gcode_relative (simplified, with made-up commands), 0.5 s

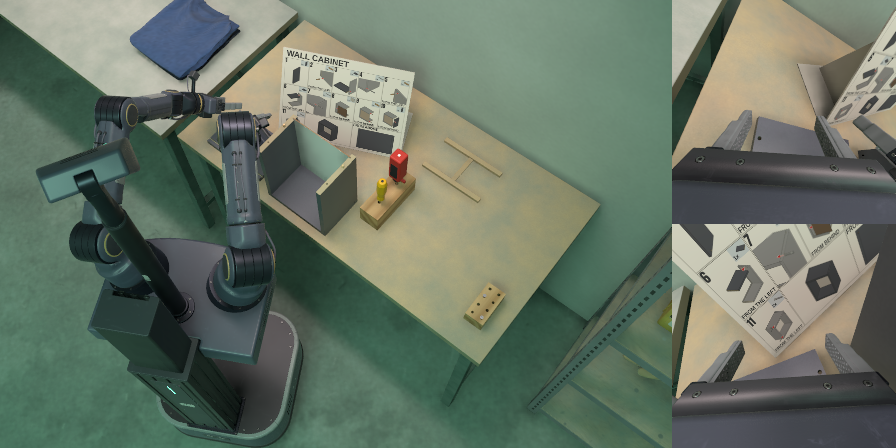R 633 -122 98, 69 -42 -59, -65 -71 -26, 104. L 711 56 104, 55 -58 -60, -43 -81 40, 80. Base. Camera -563 -603 1924, 44 12 -89, 18 -98 -4

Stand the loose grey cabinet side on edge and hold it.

T1 G91 G1 X-2.2 Y-4.3 Z-40.9 A0.6 B-3.0 C2.4 S103.6
T2 G91 G1 X8.8 Y-11.9 Z-46.4 A-1.4 B0.1 C-1.4 S79.8
